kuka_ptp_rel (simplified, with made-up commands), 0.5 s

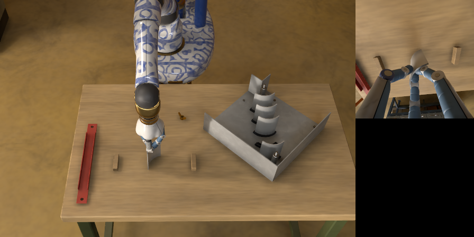R joints 12 41 11 77 -8 63 -52, 609 -49 956, 0 1 -100, 61 79 1, 2, tips 0 -12 147, 7 4 147, -6 4 147. Torso joints 527. Base. Camera 1424 13 2141, -62 2 -79, 2 100 1

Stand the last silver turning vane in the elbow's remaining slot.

PTP_REL {A1 -2.44, A2 -4.06, A3 3.69, A4 -1.32, A5 -1.79, A6 5.61, A7 -7.67}
GRIP(0.0)
SET_thumb({thumb_x 0.0, thumb_y 5.1, thumb_z -3.5})
SET_index({index_x -6.8, index_y -3.8, index_z -5.0})
SET_middle({middle_x 6.9, middle_y -4.6, middle_z -4.4})
